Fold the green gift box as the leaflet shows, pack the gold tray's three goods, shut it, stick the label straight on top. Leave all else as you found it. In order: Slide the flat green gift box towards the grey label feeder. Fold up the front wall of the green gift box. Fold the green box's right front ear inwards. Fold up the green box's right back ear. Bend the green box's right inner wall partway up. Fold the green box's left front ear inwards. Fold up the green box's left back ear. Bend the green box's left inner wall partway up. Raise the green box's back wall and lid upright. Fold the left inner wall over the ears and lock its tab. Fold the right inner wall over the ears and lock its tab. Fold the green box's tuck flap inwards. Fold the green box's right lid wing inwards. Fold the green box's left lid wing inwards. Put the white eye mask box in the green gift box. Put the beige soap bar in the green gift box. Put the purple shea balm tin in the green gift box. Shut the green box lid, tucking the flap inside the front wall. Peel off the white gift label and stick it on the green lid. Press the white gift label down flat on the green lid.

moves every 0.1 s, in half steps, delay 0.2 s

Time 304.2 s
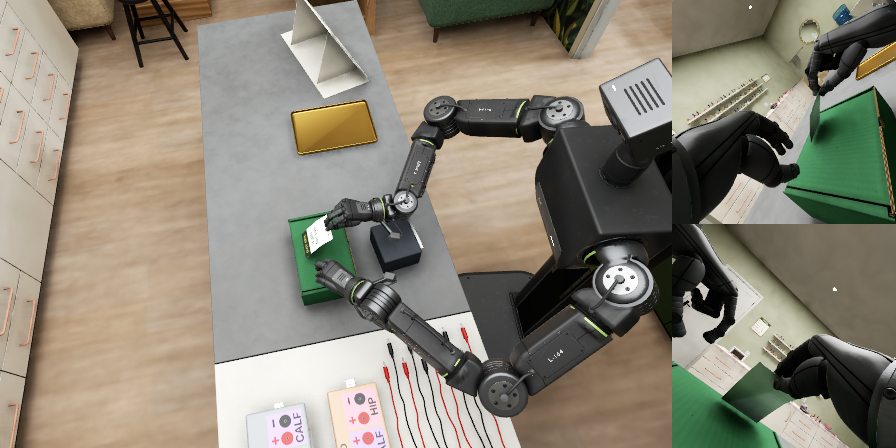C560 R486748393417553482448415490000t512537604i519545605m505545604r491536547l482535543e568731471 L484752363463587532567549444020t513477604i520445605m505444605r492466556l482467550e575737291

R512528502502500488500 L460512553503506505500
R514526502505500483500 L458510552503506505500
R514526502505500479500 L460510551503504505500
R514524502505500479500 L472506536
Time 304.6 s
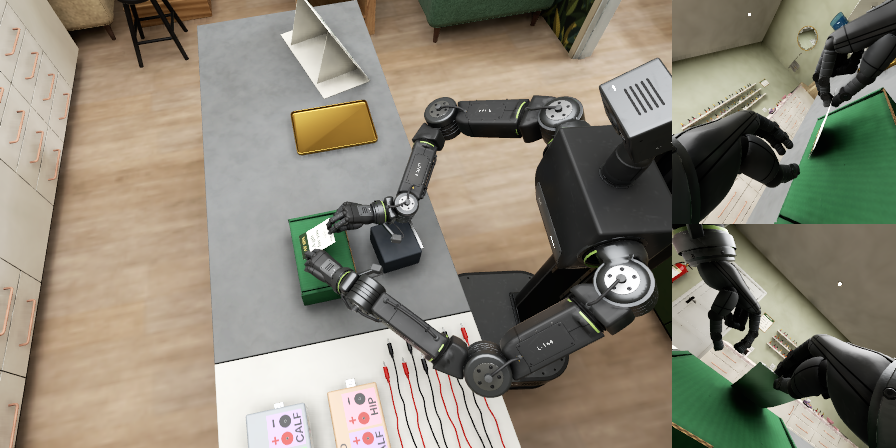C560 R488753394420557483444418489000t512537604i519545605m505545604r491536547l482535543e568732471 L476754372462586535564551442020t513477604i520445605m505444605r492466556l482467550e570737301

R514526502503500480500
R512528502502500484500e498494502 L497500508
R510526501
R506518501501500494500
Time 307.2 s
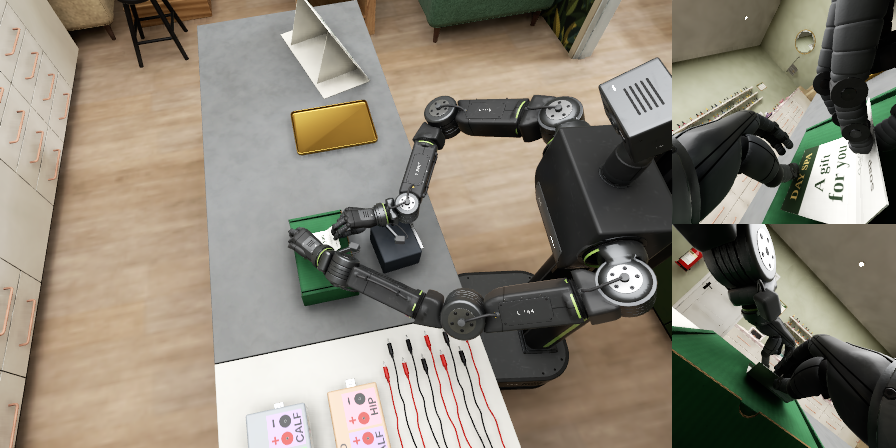C560 R491761394429569484432428487000t512537604i519545605m505545604r491536547l482535543e568731472 L465763392462585537561553441018t513475604i520445605m505444605r492466556l482467550e561733329

Rt500499500i500501500m500501500
Rt500499500i500501500m500501500 Lt499506502
Rt500498500i500502500m500502500 Lt499508502
Rt500497500i500503500m500503500 Lt499509502
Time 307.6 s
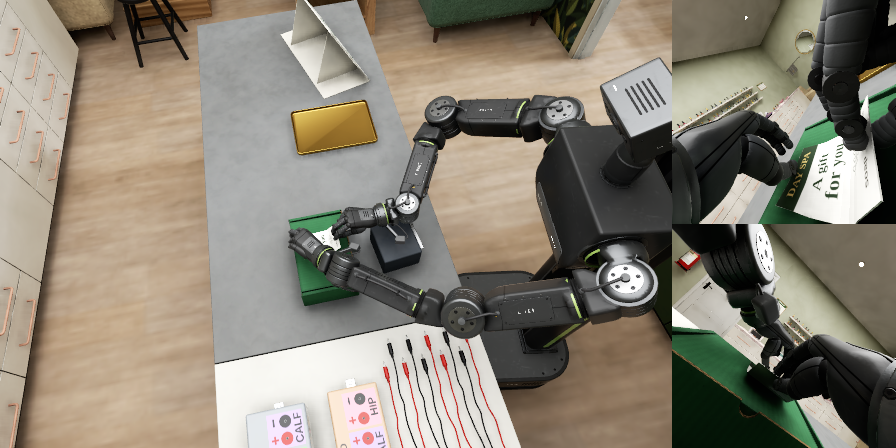C560 R491761394429569484432428487000t512535604i520546605m505546605r491536547l482535543e568731472 L465764392462585537561553441015t513472603i520445605m505444605r492466556l482467550e561733330

Rt500492500i500506500m500506500r500499501l500499501 Lt499510502
Rt500488500i500507500m500507500r500499504 Lt499511502
Rt500488500r500499503l501498504 Lt499512502
Rt500491500m500502501r500499506l500499503 Lt499512502
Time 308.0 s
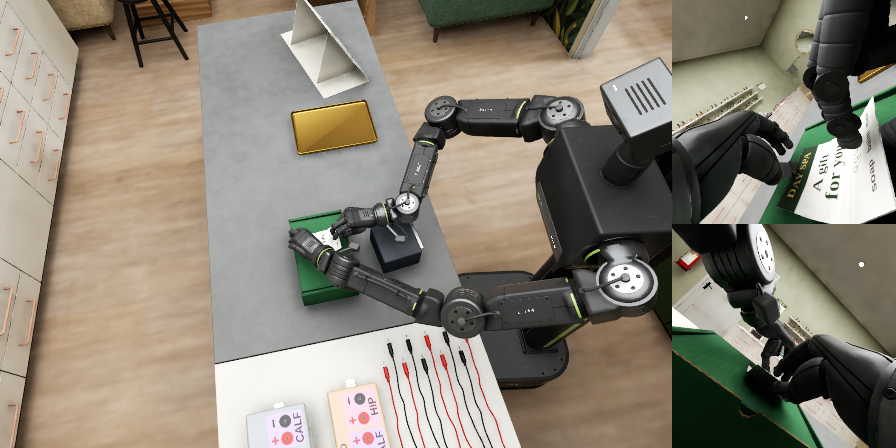C560 R491761394429569484432428487008t512530604i520551605m505551604r491535548l481535543e568731472 L465764392462585537561553441015t513472603i520445605m505444605r492466556l482467550e561733330

R504498501t500494500m500501501r500499504l501499505 Lt499513502
R514498502r500499504 Lt499514502
R527500506502498498500t500498500r500500502l501500503
R540498518504494488500t500503500 Lt498515502
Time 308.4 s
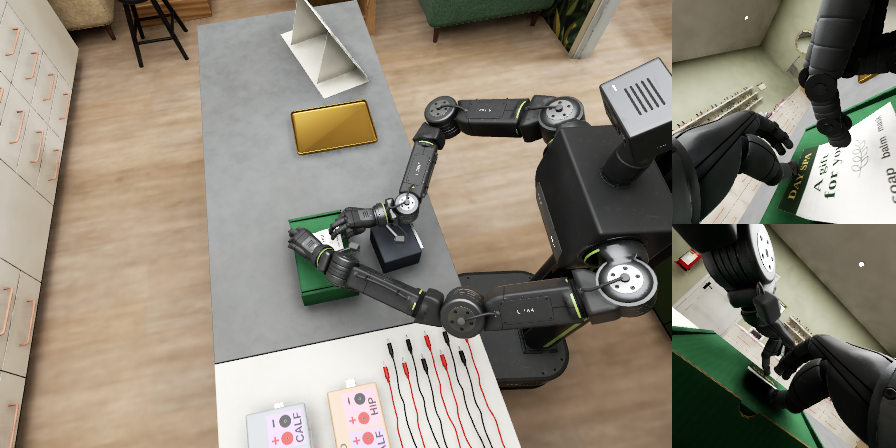C560 R490761394429569484432428487021t513520604i520554605m505555605r491534554l482533548e568731471 L464763392462585537561553442016t513473604i520445605m505444605r492466556l482467550e561733330

R548494530507490479500t500503500i500498500m500497500l500500501 Lt498516502
R551490540511486469500t500505500i500496500m500495500
R552492542511482467500t500505500m500494500e521440562 Lt498517502
R538498532508486473500i500496500m500494499 Lt499517502
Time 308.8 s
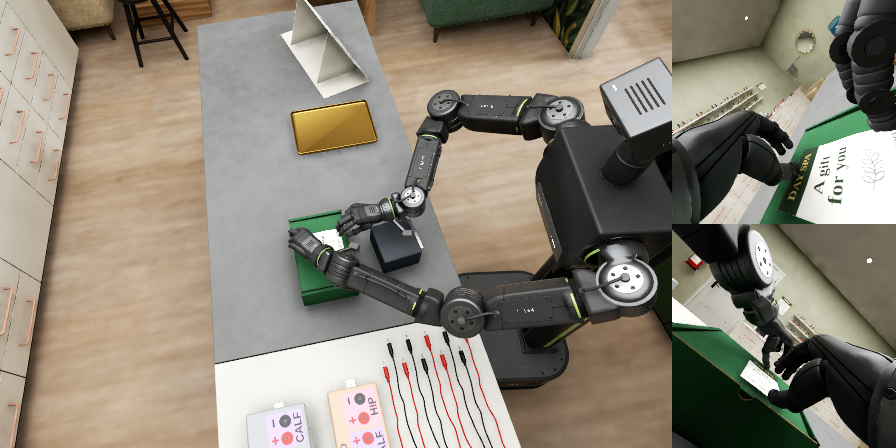C560 R497760397435574484428433483019t513522604i520554605m505553606r492534555l482533550e571730476 L465763392462585537561553442017t513474604i520445605m505444605r492466556l482467550e561733330

R524508518t500504500i500496500m500494499 Lt499518502
R509514505t500504500i500496500m500495500 Lt499518502
R502518500t500504500i500496500m500496500 Lt499519502
R498520498t500504500i500496500m500497500
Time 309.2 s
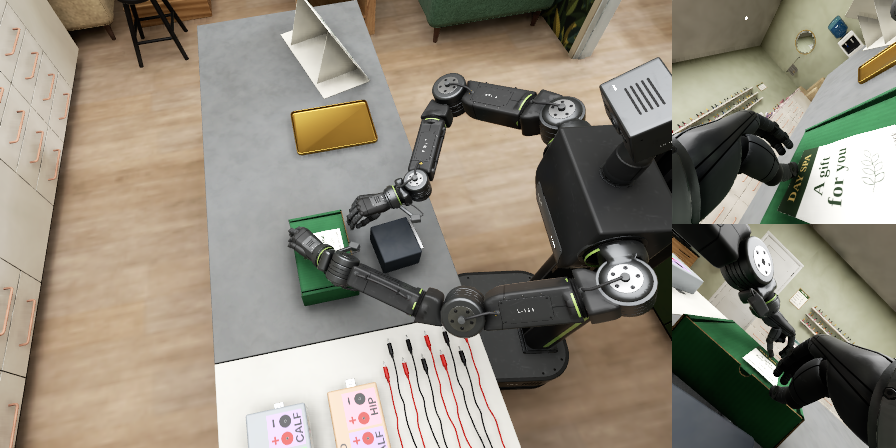C560 R503761402446583483421444476008t513527604i520548605m505546605r492534555l482533550e573723484 L465763393461585537561553442017t512474604i520445605m505444605r492466556l482467550e561733330

R498522498t500504500i500495500m500498500 Lt499520501
R500530498t500504500
R500538498t500504500 Lt499520501
R494540497t500504500
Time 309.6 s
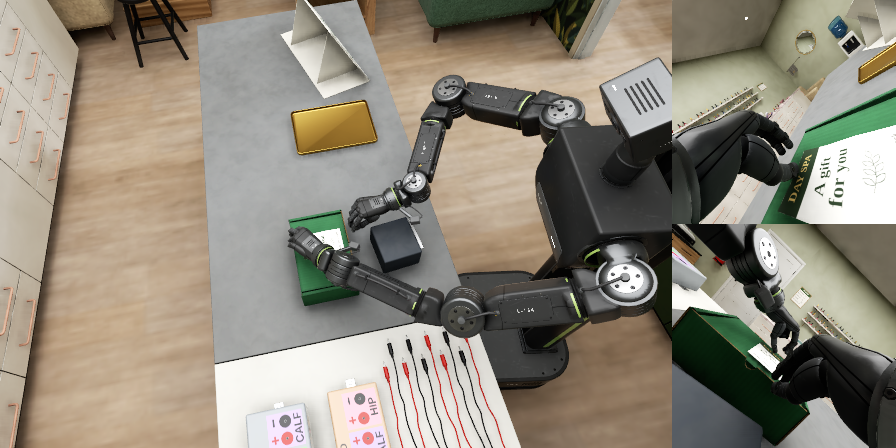C560 R502764402447583483421444475000t513532604i520544606m505542605r492534555l482533550e574724484 L464763393461585537561553442018t512475604i520445605m505444605r492466556l482467550e561733330

R490536497t500502499i500498499m500498499 Lt500520501
R490522497t500507497i499496498m499496498r500500499l500500499
Ri499496499r500500497l500500498 Lt500519502
R498504498t500504499i499498500m500498499
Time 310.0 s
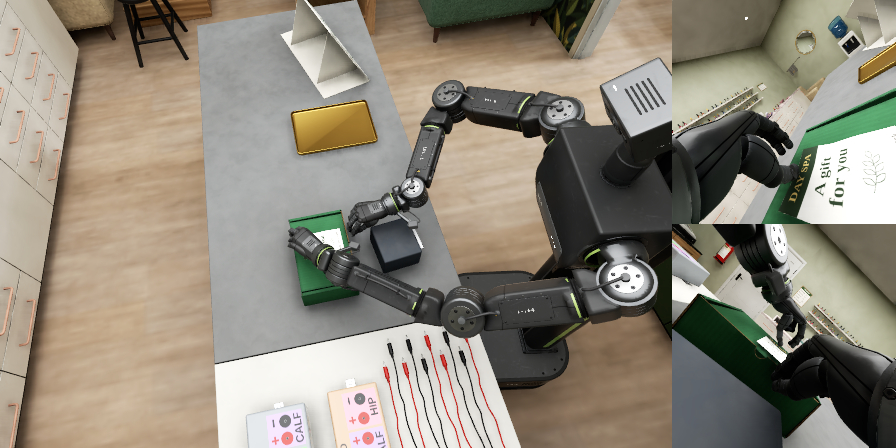C560 R502770402447583483421444475000t513534604i520542605m505542605r492534555l482533550e574727482 L465763392461585537561553442020t512477604i520445605m505444605r492466556l482467550e561733330

Rl501500498
Rr500501498l501500498
Rl500501498
hold
Ri500498499
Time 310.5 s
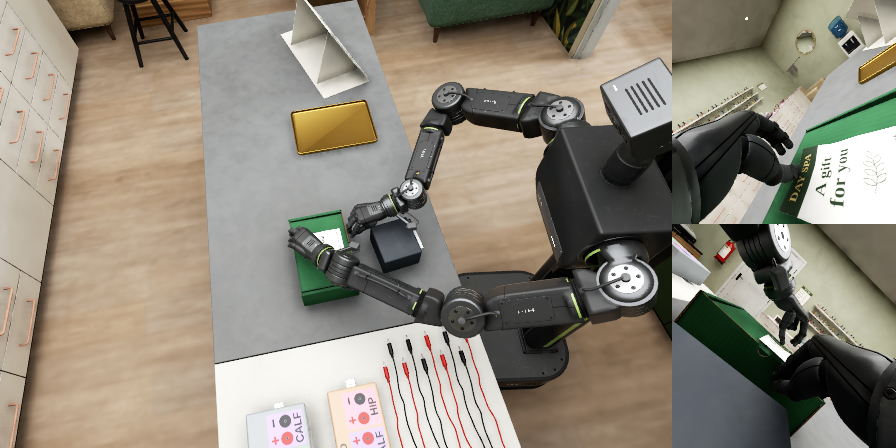C560 R501771402447583483421444475000t512534604i519541605m505541605r492534552l482533547e574728481 L465763392461585537561553442020t513477605i520445605m505444605r492466556l482467550e561733330

hold
R498500498
hold
hold
hold
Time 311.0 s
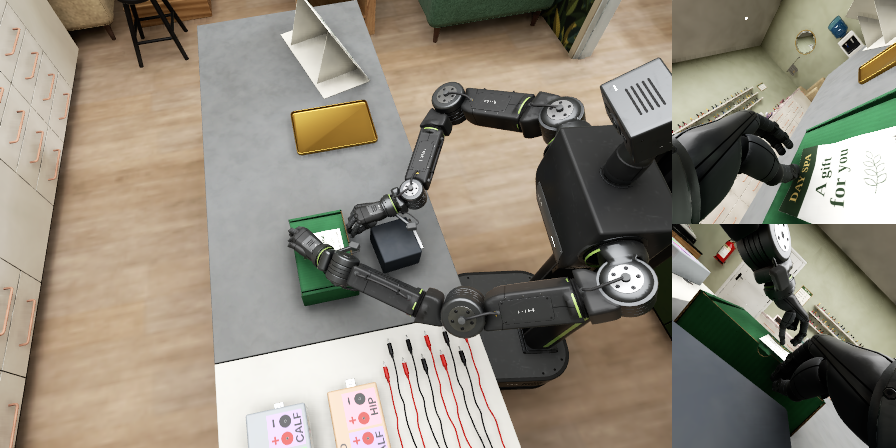C560 R501771402447583483421444475000t513534604i520541605m505541605r492535551l482534546e574728481 L465763392461585537561553442020t513477605i520445605m505444605r492466556l482467550e561733330

L518512499t500518500
L532512503e509518465
L544512505e513522453
L552510506
L553510508
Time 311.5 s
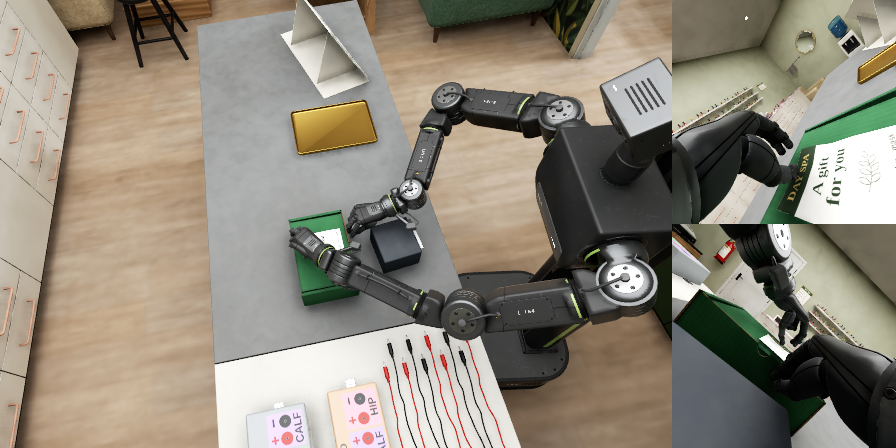C560 R501771402447583483421444475000t513534604i520541605m505541605r492535551l482534546e574728481 L466763393461585536561553442019t511476604i520445605m505444605r492466556l482467550e562734328

L553510508t503516502
L551510508t504516502
L551510508t505515502
L553510508500502498500
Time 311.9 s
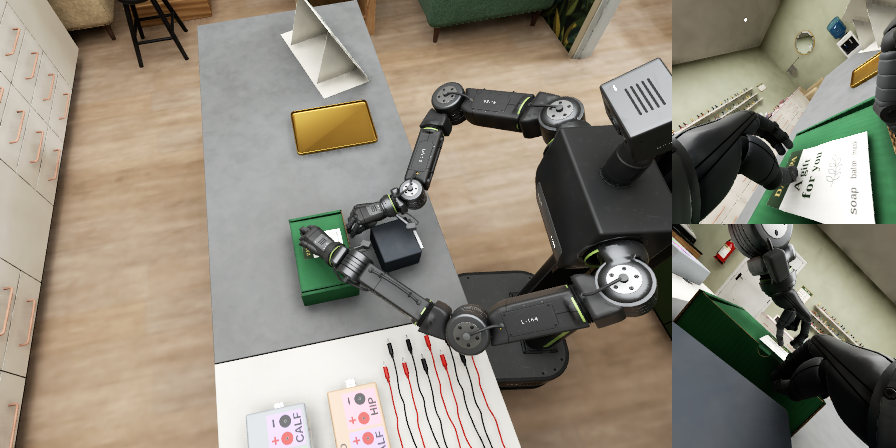C560 R501771402447583483421444475000t513534604i520541605m505540605r492535551l482534546e574728481 L473763394461585536561553441021t510478603i520445605m505444605r492466556l482467550e564737321

L553512510t506516502
L551510508t507516502
L551510510t506515502
L551510508
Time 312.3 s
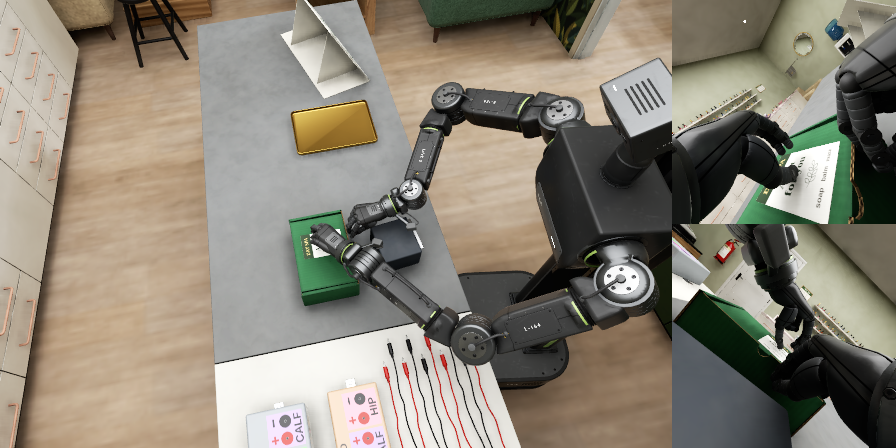C560 R501771402447583483421444475000t513534604i520541605m505540605r492535551l482534546e574728481 L480763395461585536561553441021t511477604i520445605m505444605r492466556l482467550e568742317

L547510507t505514502
L536510505t504513502
L520506503
L504490503
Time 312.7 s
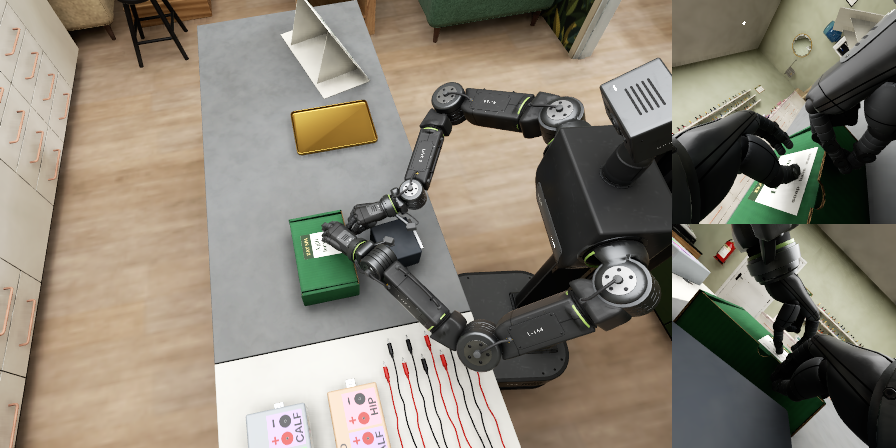C560 R501771402447583483421444475000t513534604i520541605m505540605r492535551l482534546e574728481 L488763396462585537561553441021t514478604i520445605m505444605r492466556l482467550e571747315

L486474502
L445474502t502512501
L404480504t499506500
L376490503t497493499
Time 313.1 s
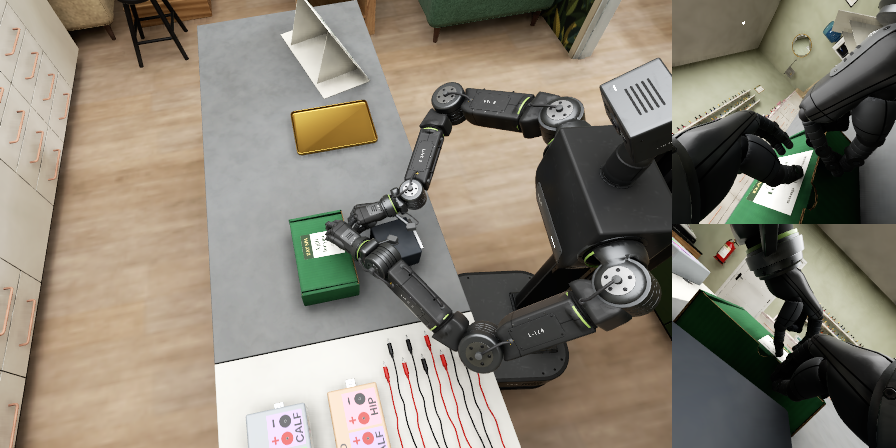C560 R501771402447583483421444475000t513534604i520541605m505540605r492535551l482534546e574728481 L489762397462585537561553441026t516483606i520445605m505444605r492466556l482467550e572747315

L366492502t496489499
L393502498t497490499
L436512498t499494499
L484518500e493482535
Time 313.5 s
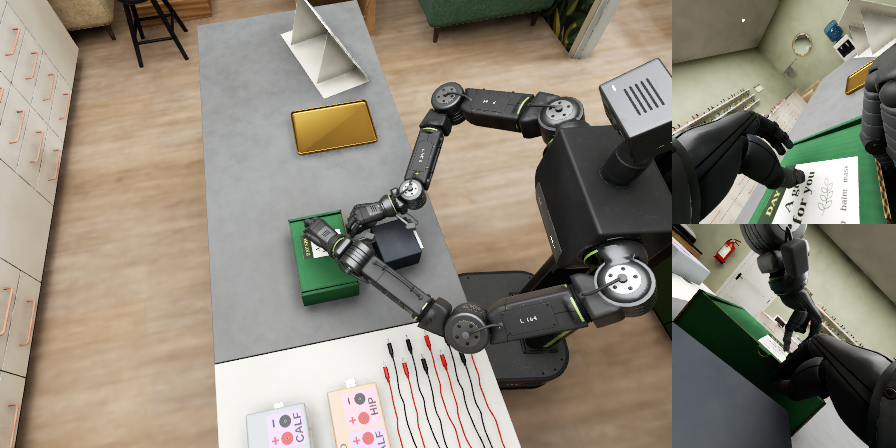C560 R501771402447583483421444475000t513534604i520541605m505541605r492535551l482534546e574728481 L472761398463585537561552440026t514483605i520445605m505444605r492466556l482467550e563735325

L522518503e503506480
R502498498 L548512505e507516440
L569510510e511524427
L581508514e517530428
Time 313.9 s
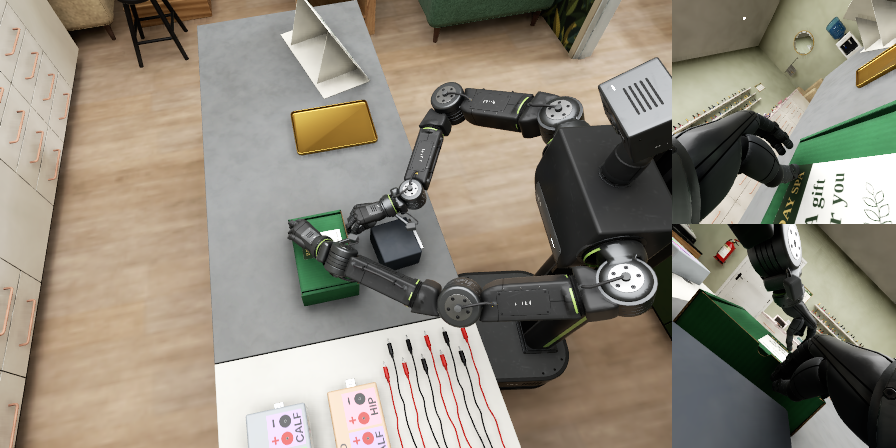C560 R501771402447583483421444475000t513534604i520541605m505541605r492535551l482534546e574728481 L465763398462585537561553441019t513476604i520445605m505444605r492466556l482467550e560730333

L586508517502502500500t500504501
L586506517t500505501
L585504515t500507502
L573492511t501508502
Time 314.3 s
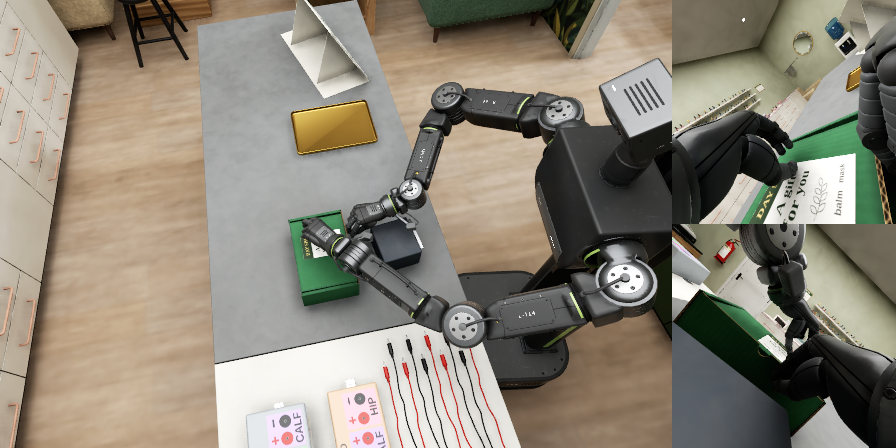C560 R501771402447583483421444475000t513534604i520541605m505541605r492535551l482534546e574728481 L475764400462585536561553441016t512472603i520445605m505444605r492466556l482467550e562734322

L556480506t501509502
L514474488t501509502
L471474467t501505501e485472490
L428482443t500498499e469444493
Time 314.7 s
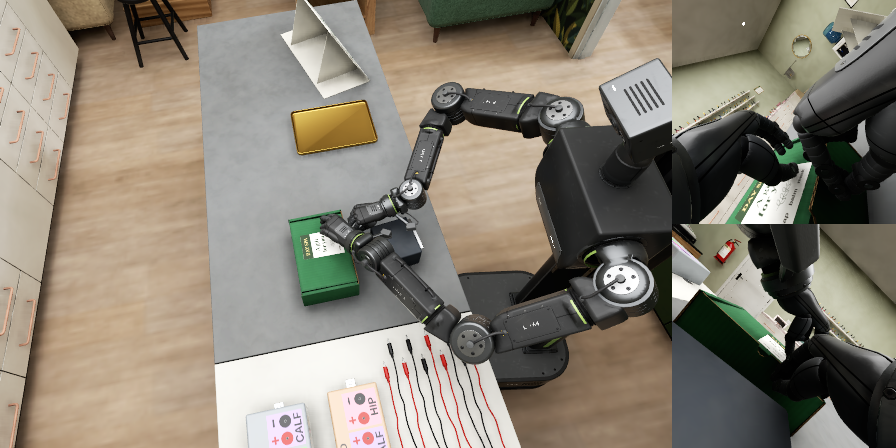C560 R501771402447583483421444475000t513534604i520541605m505541605r492535551l482534546e574728481 L486763402462585537561553441020t512477605i520445605m505444605r492466556l482467550e567742317

L402490426t500496499e461430502
L397496422e463436519
L404500427
L437510448
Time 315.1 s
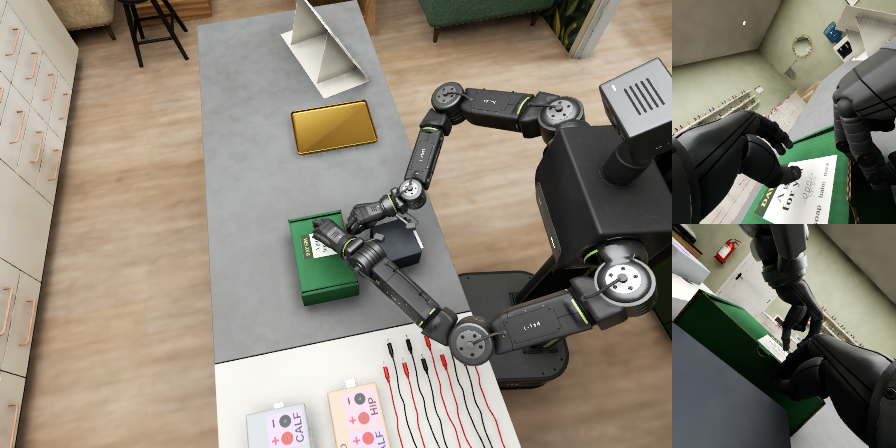C560 R501771402447583483421444475000t513534604i520541605m505541605r492535551l482534546e574728481 L479761396463585537560553440022t513479605i520445605m505444605r492466556l482467550e564736315

L474520472
L513520492
L546514505
L569510512
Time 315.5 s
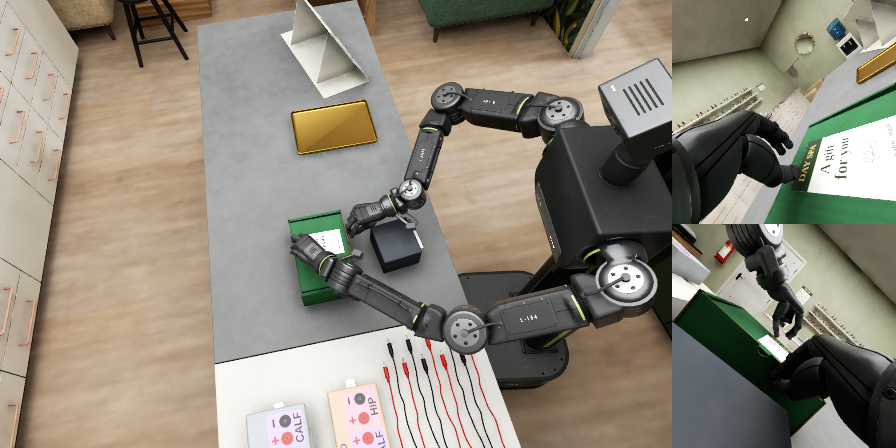C560 R501771402447583483421444475000t513534604i520541605m505541605r492535551l482534546e574728481 L466762387462585537561553441021t513478604i520445605m505444605r492466556l482467550e561731320

L580508516
L586506517t500505501
L586506517t501507502e535540459
L586504517t501508502e537546467
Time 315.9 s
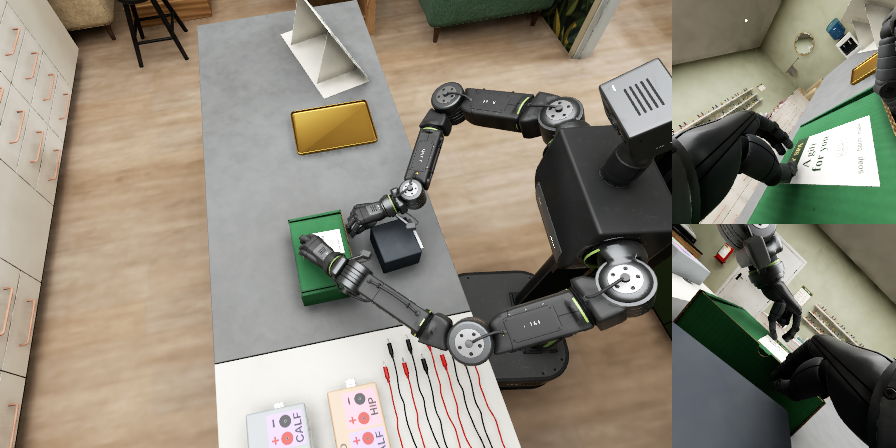C560 R501771402447583483421444475000t513534604i520541605m505541605r492535551l482534546e574728481 L473764387461585537561553441016t512473603i520445605m505444605r492466556l482467550e563733313

L582504517t501509502e538546473
L565504514t501510502
Lt502511502
L520502503
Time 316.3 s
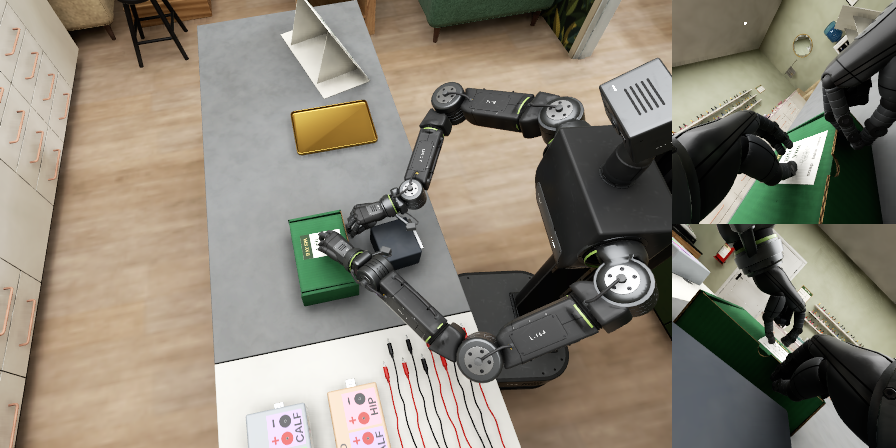C560 R501771402447583483421444475000t513534604i520541605m505541605r492535551l482534546e574728481 L486764390462585537560553441016t512473603i520445605m505444605r492466556l482467550e569740307

Lt502511502
L508504501t502512502
Lt502512502
Lt502513502
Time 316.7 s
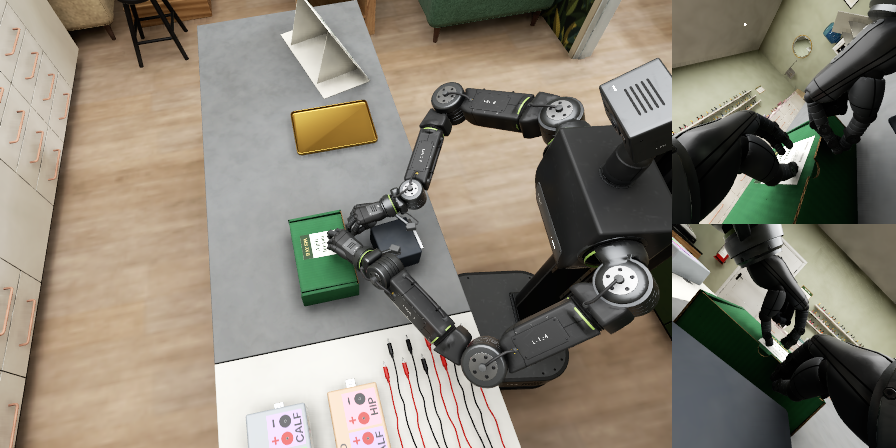C560 R501771402447583483421444475000t513534604i520541605m505541605r492535551l482534546e574728481 L490764391462585537560553441017t512474604i520445605m505444605r492466556l482467550e571743305

R502498500 L504502501
R508480499 L504476499t502514502
R514458500e497474510 L505444497t502516501i500498500m500498500
R518428503e497458518 L513420478t501521500i500492500m500492500
R517408507e499450522 L523412453t499511499i500487500m500487500
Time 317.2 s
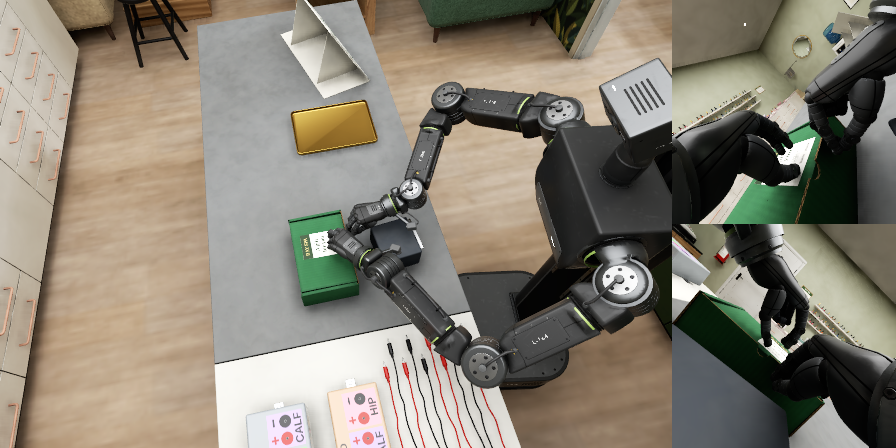C560 R501770402447583483421444475000t513534604i520541605m505541605r492535551l482534546e574728482 L491763391462585537561553441024t514481605i520444605m505444605r492466556l482467550e571743305

R521402523t500498500i501504501m500505501l500500501e511444536 L536420423t499507499i500484500m500484500
R526406542t500483501i502518502m501519502r500500502l501499502e527444549 L548434400i500487500m500487500
R533416566t500471501i500531501m502531501r500500503l500499503e547446562 L554440387t499502500
R537426578t500473500i501527500m499524500e563448568 L556446385m500497500
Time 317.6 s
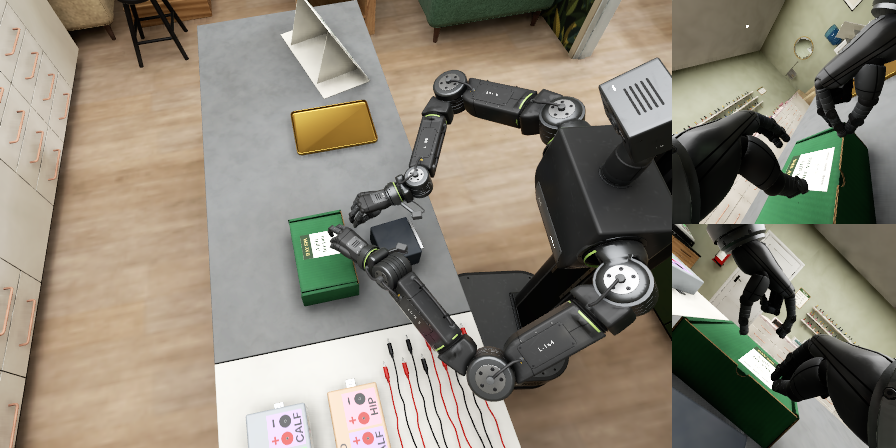C560 R504757404447583483421444475000t513533604i521543606m506544605r492535551l482534546e574721485 L494750383462585537561553441054t514496605i520429605m505429605r492466556l482467550e572738298

R533446564i498518498m499517498r500500502 L544458412
R520468539l500500501 L528474446
hold
Rr500499501l501500501
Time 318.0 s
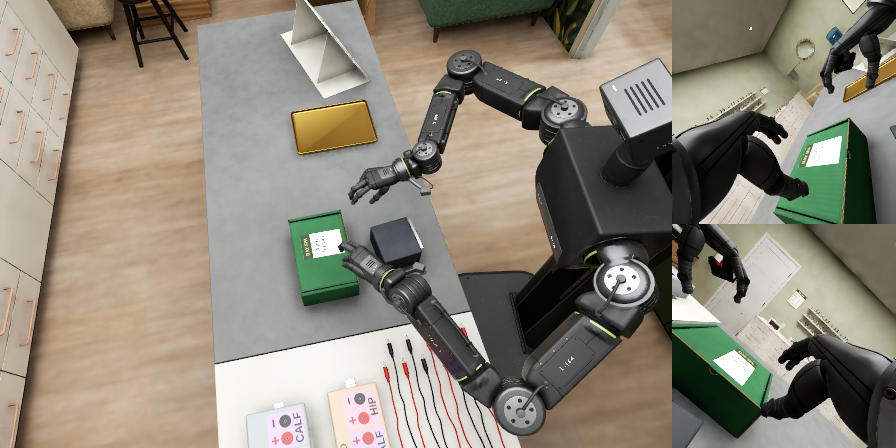C560 R509746415447583483421444475056t513505605i521574606m505573605r492535554l482533549e582713495 L501742367461584537561554441061t513497605i520424605m505424605r492466556l482467550e579732282

hold
hold
hold
hold
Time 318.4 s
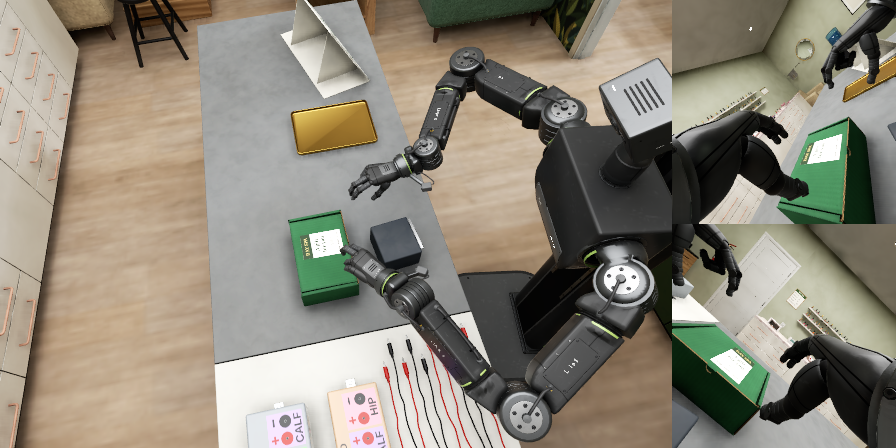C560 R509745416447583483421444475060t513503605i520576605m506576605r492534555l482533550e584712497 L502741365462585537561553441061t513497605i520424605m505424605r492466556l482467550e581731279

hold
R504498501
hold
hold
hold
